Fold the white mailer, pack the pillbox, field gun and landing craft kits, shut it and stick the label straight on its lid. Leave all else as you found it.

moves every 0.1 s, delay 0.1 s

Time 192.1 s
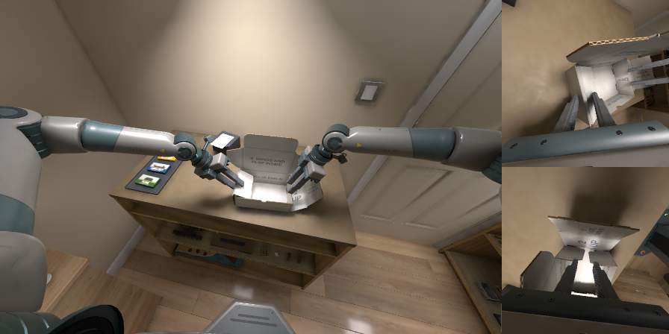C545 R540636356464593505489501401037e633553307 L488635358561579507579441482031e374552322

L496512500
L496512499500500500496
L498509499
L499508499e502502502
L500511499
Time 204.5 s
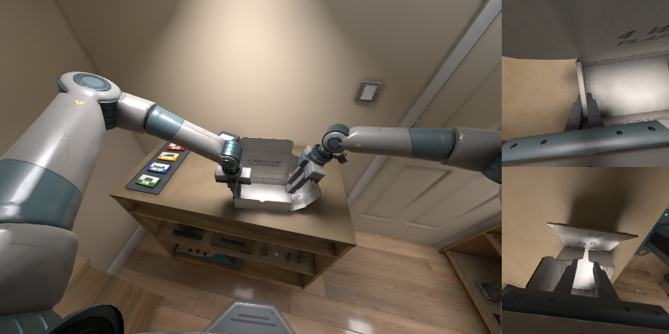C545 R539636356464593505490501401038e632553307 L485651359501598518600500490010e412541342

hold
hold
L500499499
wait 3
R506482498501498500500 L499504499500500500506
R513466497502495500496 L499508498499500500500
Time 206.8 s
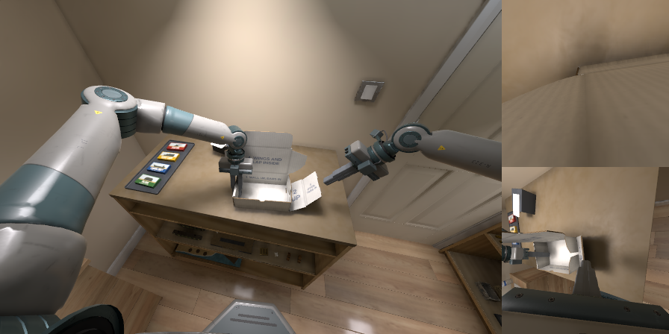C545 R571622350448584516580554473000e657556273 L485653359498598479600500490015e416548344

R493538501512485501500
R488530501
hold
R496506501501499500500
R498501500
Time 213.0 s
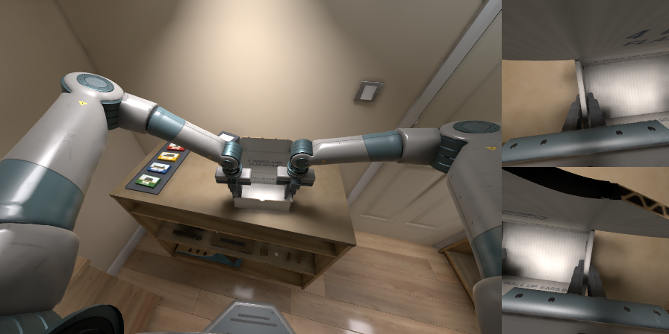C545 R540650354501599511599500490009e615556320 L485653359502599515600499491015e412541342

hold
R500499499500500500500
hold
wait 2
R500499499500500500521 L498485499
R499496499 L498463499
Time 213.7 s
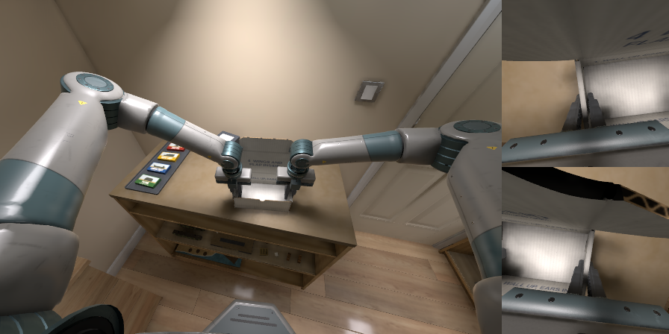C545 R540650354501599511599500490012e615556319 L486653359502599515600499491016e412541341

R498479498499500501500 L499441499
R498459496 L498432498501501500517e490457488
R500442494500501502500 L487440498501501500500e481460484
R504437493501504501500 L473454501502500500540e472472482
R513444492501512502500 L455473504502500500532e456485478
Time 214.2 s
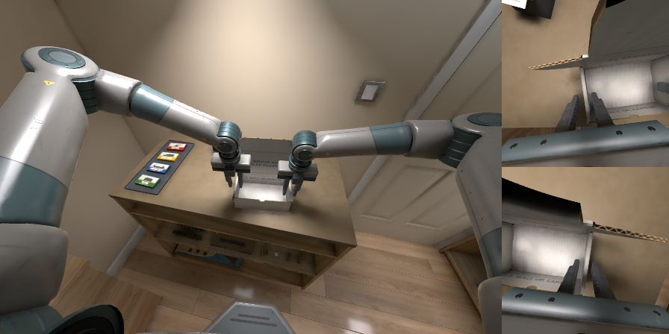C545 R540637352500599511599501489030e618547317 L483632359502599516600500490047e405525336

R521454490502520503500 L441487506503500500534e445496474
R530464488503527504500 L432496507504500500500e437502469
R535470486503531504500 L428499507505501500520e434513465
R537472485503534504500 L427500508505501500500e431520460
R538473484503534505500 L425500509505502500506e429529454
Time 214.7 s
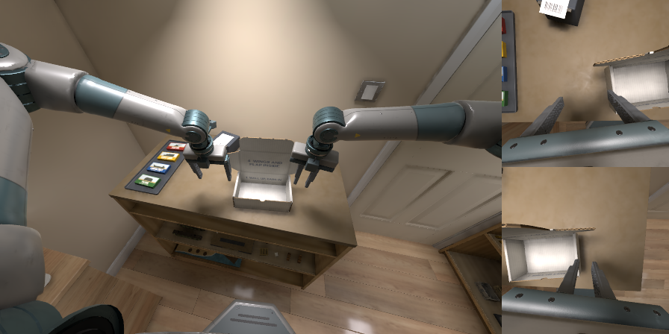C545 R549621349499599514593506463030e628540309 L462627361502598520599500490112e386525326

R537473485504534505500 L422501512506503499500e432531448
R536475486504532504500 L420502514507504499500
R526482489502524503500 L419502516508505499500
L418501516509506499500e448533438
R505496497500505500500 L417501518509506499500
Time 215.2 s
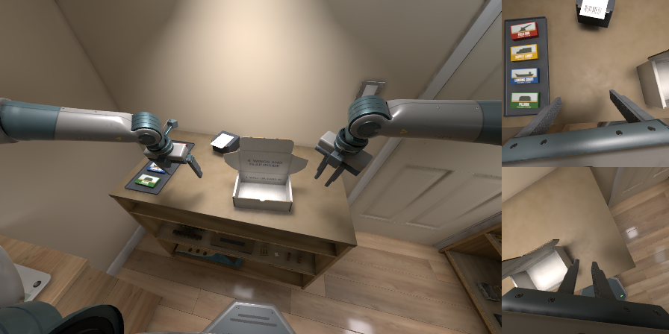C545 R563610344500598519567514427030e640536296 L430627367506596528599499485118e358536304

L416502518509506499500
L416502518509506499500
R501500499 L419503517509506500500
L429509514508505500500
L442518512506504500500
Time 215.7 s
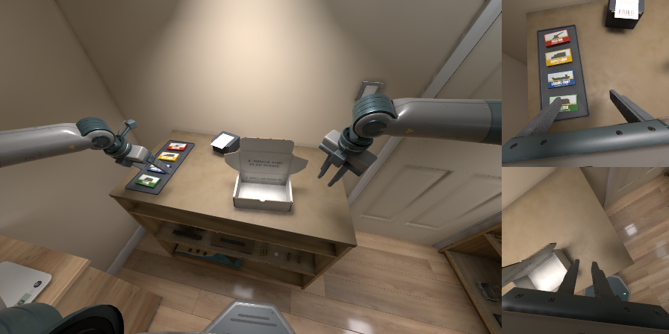C545 R564610343501598519563514424030e641536296 L397629375511592539597499476118e343548280

L459531508504503500500
L475540504e501507501
L487533501e502504506
Le502501506
hold
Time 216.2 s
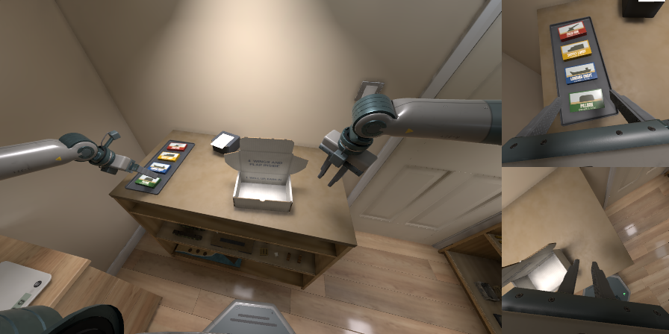C545 R565610343501598519563514424030e641536296 L380641378513589543596499472118e340552274

hold
hold
hold
L503510499
L504521499
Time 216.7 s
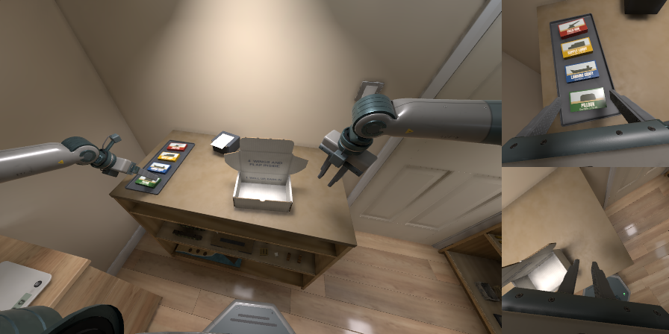C545 R564610343501598519563514424030e641536296 L379642378513589543596500472118e340552275

L504526498
L503522498501500500500
L501513498
L501506498501500500477
hold
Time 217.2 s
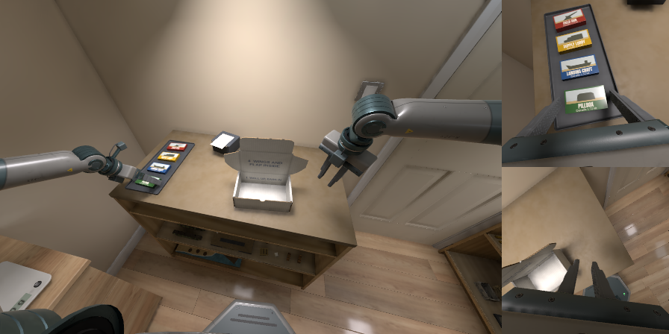C545 R564610343501598519563514424030e641536296 L380651378513589544596500472117e341554277

hold
hold
L501496499
L501481499500500500496
L503464499
L514454497500499500500
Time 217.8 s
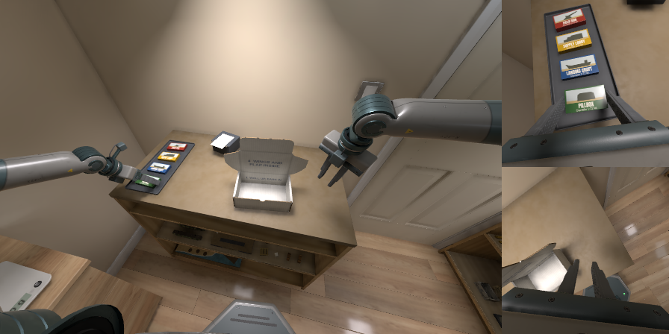C545 R564610343501598519563514424030e641536296 L380650378513589544596500472098e341554277

L528455493500498500500
L546462489500496501500
L559469486500495501500
L569474484500495500500e512489528
L574477483500495500500e516486536
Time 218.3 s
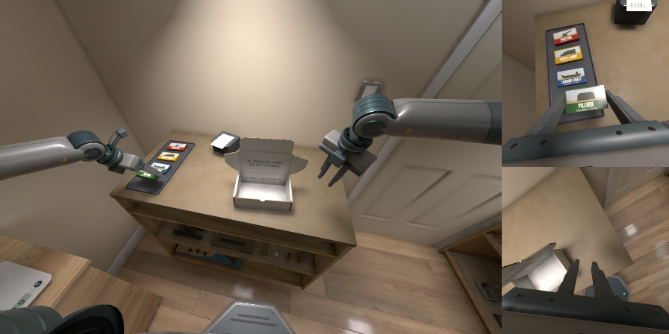C545 R565610343501598519563514424030e641536296 L395633375510589545597501476098e342550278

L575481483500495499500e520484542
L576486482500494499500
L577491481500494499500
L578496481500494500500
L578499483500495500500e547490565
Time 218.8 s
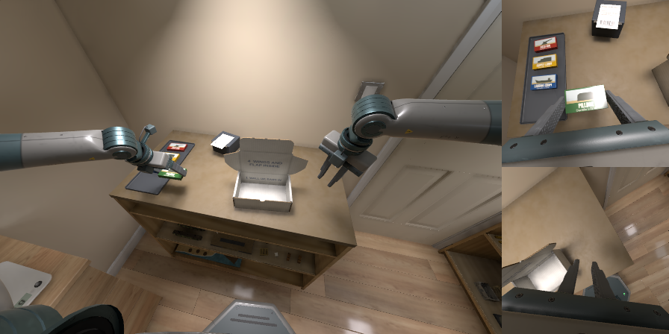C545 R564610343501598519563514424030e641536296 L422627369507589545599501483098e349546293

L579500485500496500500e555491567
L579500487500497499500e562492565
L580499489e567495562
L580499491e573497558
L580499493e577499553
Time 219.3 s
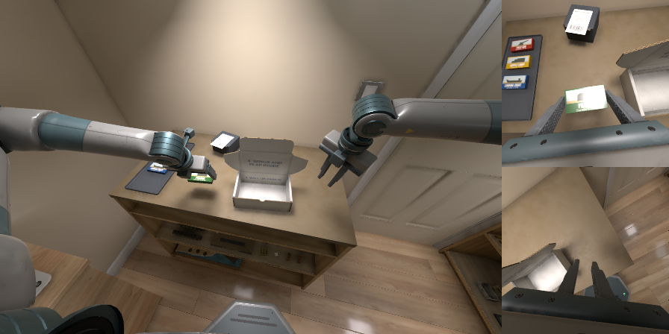C545 R564610343501598519563514424030e641536296 L454627363504589546599501489098e371542319

L580500494e580500547
L580500495
L580500495
L580500495
L580499495500500499500
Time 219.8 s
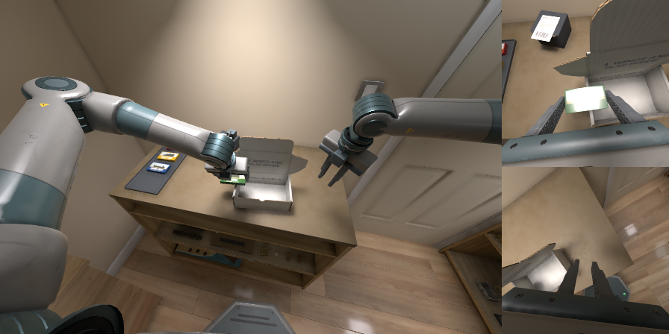C545 R564610343501598519563514424030e641535295 L490627361504589546599501490098e410542341

L575499495
L554499496
L529499497
hold
hold
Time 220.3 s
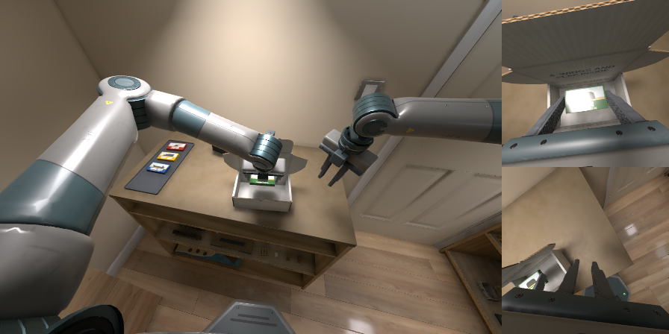C545 R564610343501598519563514424030e640535295 L513627360504589545599500490098e429543345

L499499499
hold
L499511499e503505501
L497532498500500501500
L495550497
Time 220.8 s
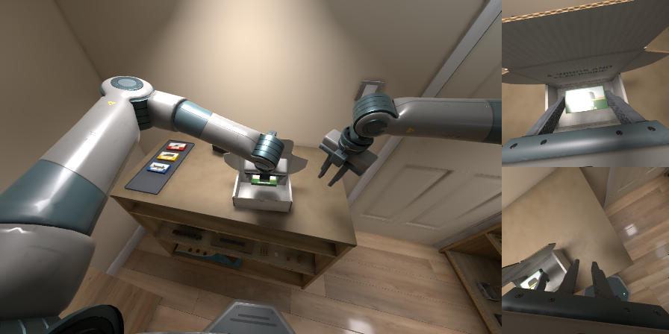C545 R564610343501598519563514424030e641535295 L514628360505589546599500490098e430544345

L496559497
L498552498
L499539498
L499524498
hold
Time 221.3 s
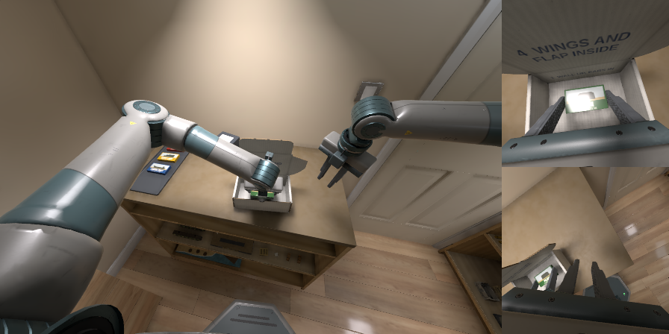C545 R564611343501598519563514424030e641536295 L513649359504589545599501490098e433558345

L499504499500499500518
hold
hold
hold
L499487499
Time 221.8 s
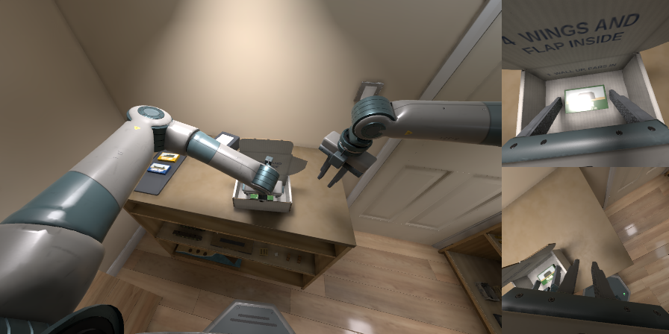C545 R564611343501598519563514424030e641536295 L513652359504589545600501490116e433561345

L499465498
L498446497
L495436496
L483443497499500500500
L463459499498500500500
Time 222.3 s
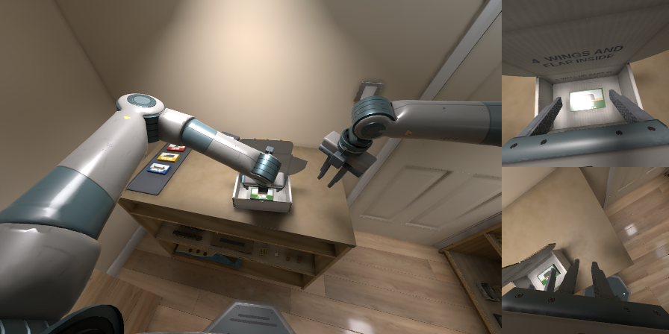C545 R564611343501598519563514424030e641536295 L512639359504589546600501491116e431552345

L441476502497500500500
L425488503496500500500e422488480
L417495504496500500500e415492473
L414498503495500500500e413494465
L413499503495500501500e414497459
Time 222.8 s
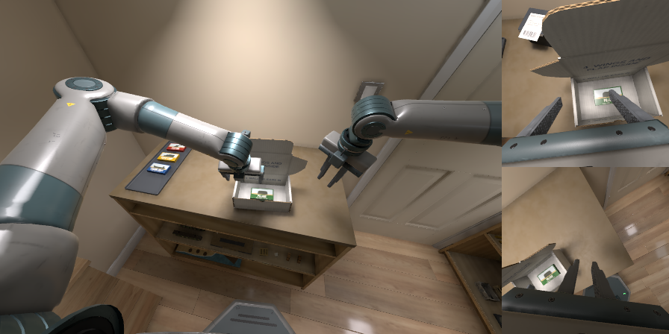C545 R564610343501598519563514424030e641536295 L487627360504591541600500490116e399541337

L414499504496500501500e418499454
L416499508497500501500e425501451
L421500515e434502451
L427500527500500500500
L436500541503500500500
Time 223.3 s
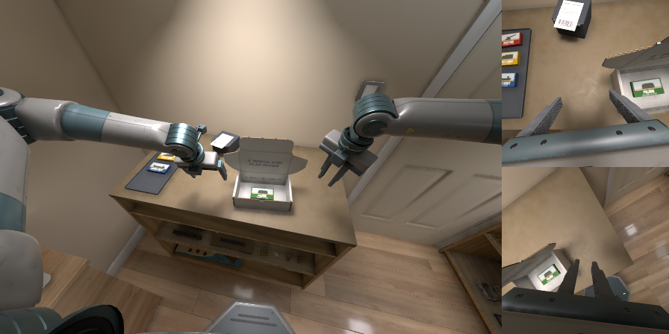C545 R564610343501598519563514424030e641535295 L453627364504593537599500490116e369541317

L443500554506501500500
L448500563508501500500
L451500569509501500500e490507490
L452499572510501499500e495505495
L454499573510501499500e499507500
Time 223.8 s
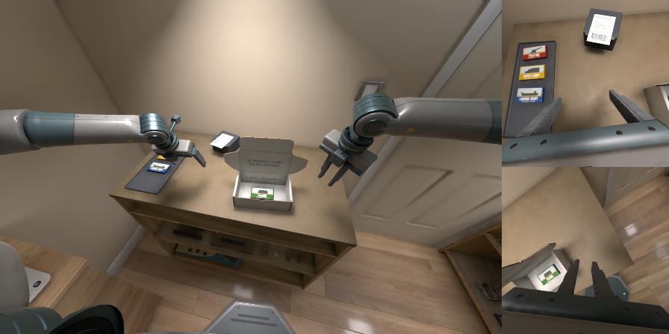C545 R564610343501598519563514424030e641535295 L433627385505590543599500488116e361544309

L454498573511501499500e503510505
L454499572511501499500e506510508
L454499572511502499500
L455499573510502499500
L455498573510501500500
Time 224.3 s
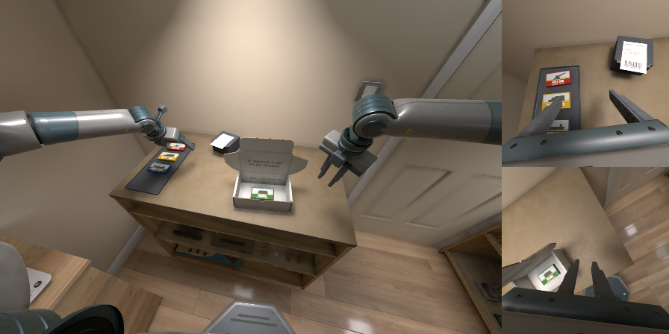C545 R564610343501598519563514424030e641536295 L413628414508584554599499486116e361547310

L458503567510501500500
L464511557509501500500
L471524541507500500500
L480537524
L488538511
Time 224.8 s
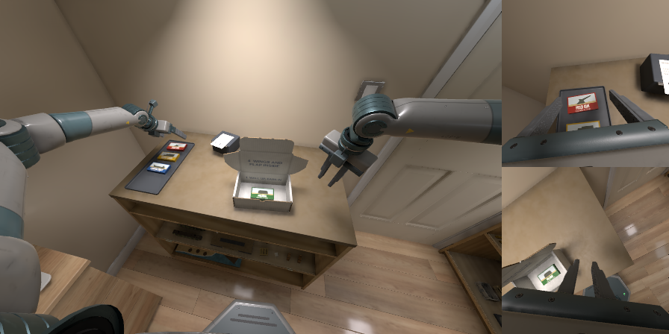C545 R564610343501598519563514424030e641535295 L396631440510577563599500484116e369555318

L496526503
L500511500501500500500
hold
hold
hold
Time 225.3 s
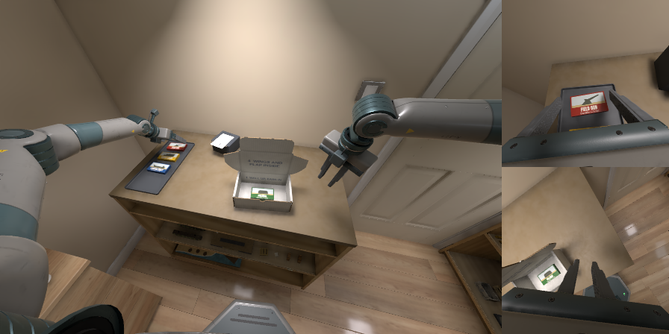C545 R564610343501598519563514424030e641535295 L393641443510576565599500484116e371561320

L503510498500498499500
L505521498501496499500
L505526497
L503522498e510508507
L501513498500499500500e508506506
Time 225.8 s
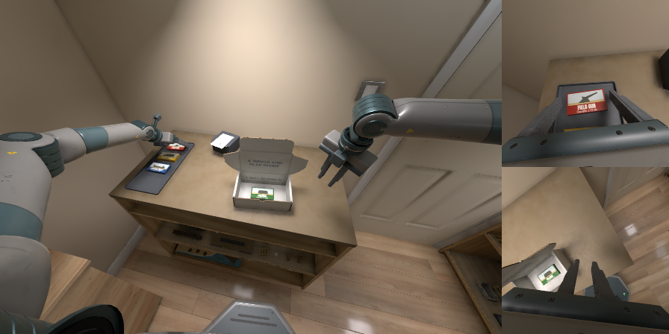C545 R564610343501598519563514424030e641535295 L394649443508575565599500487116e373564321

L501505498500499500480
hold
hold
L501499498500500500495
hold
hold
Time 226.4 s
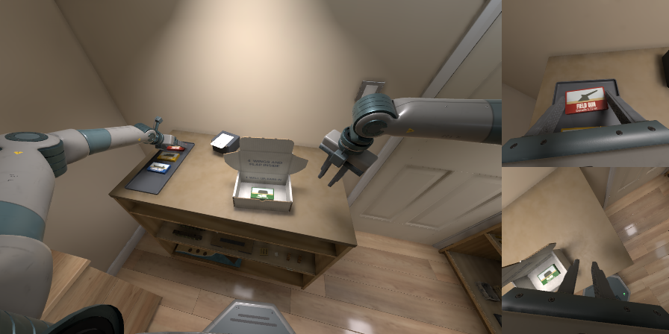C545 R564610343501598519563514424030e641535295 L394650443508575565599500488098e374564321

L501496499
L501481498
L503465496
L508455487
L516456475
L526465459
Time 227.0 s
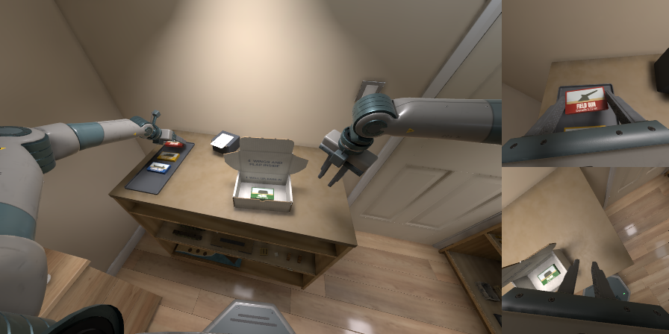C545 R564610343501598519563514424030e641535295 L396639440508575565599500488098e369557318

L535473447
L541479438
L543481435
L544482433
L544484433
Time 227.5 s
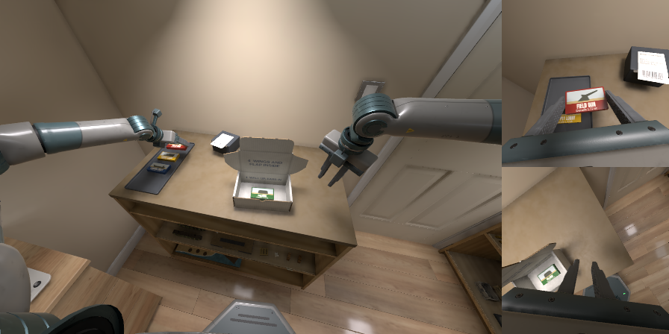C545 R564610343501598519563514424030e641535295 L411629417508575566599500489098e358552306

L545488432499500500500e490497487
L545492433e495499493
L545496432e498501497
L545499432e502505502
L545500432500499500500e505507508
